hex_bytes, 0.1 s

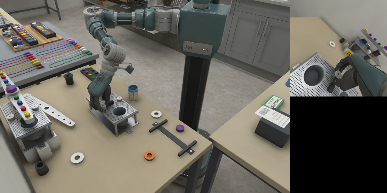R -180 570 692, 1 100 1, -65 1 -76, 18, tips 14 31 124, 24 63 125, 6 64 125, -10 41 58, -22 41 53. Base. Camera 1458, -1 60 80, 100 1 0

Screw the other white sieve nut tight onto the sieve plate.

8048038017FF808A81F788008008008008008008008008008018097EE7FC80A7EA800800800
